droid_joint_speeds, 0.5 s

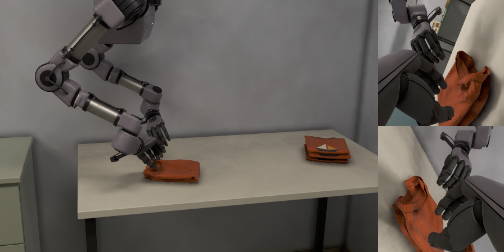R joints -51 3 115 76 -58 -139, 107 -90 82, 50 32 -80, -7 94 33, 30, tips 15 24 124, 22 69 125, 5 70 125, -13 70 122, -33 71 109. L joints -49 2 114 74 -61 -139, 110 85 82, 48 -35 -80, 12 94 -33, 30, tips 15 -24 125, 22 -69 125, 5 -69 125, -13 -70 122, -33 -70 109. Torso joints 648. Base. Camera 343 -1796 730, -6 96 -28, 100 7 1

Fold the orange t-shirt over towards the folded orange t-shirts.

[0.00, 0.01, 0.03, -0.02, -0.03, 0.07, 0.68, 0.000, 0.000, 0.000, 0.000, 0.000, 0.000, 0.000, 0.000, 0.000, 0.000, 0.000, 0.000, 0.000, 0.000, 0.000, 0.00, 0.00, 0.03, -0.03, -0.03, 0.08, 0.69, 0.000, 0.000, 0.000, 0.000, 0.000, 0.000, 0.000, 0.000, 0.000, 0.000, 0.000, 0.000, 0.000, 0.000, 0.000, 0.000, 0.000, 0.000, 0.000]
